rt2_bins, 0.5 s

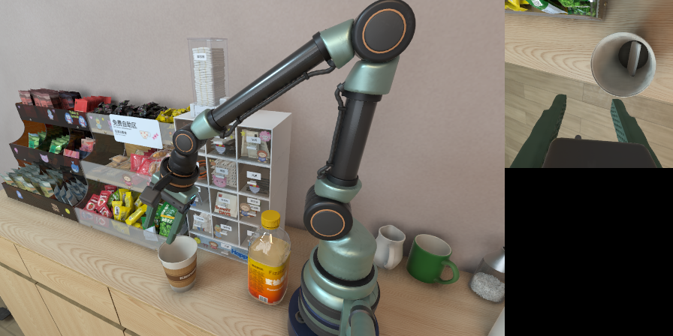R 366 55 1037, 41 6 -91, -91 0 -41, 49. Camera 16 375 1389, 35 -83 -43, -92 -39 0

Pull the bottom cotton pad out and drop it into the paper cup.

0 142 121 180 128 135 122 0
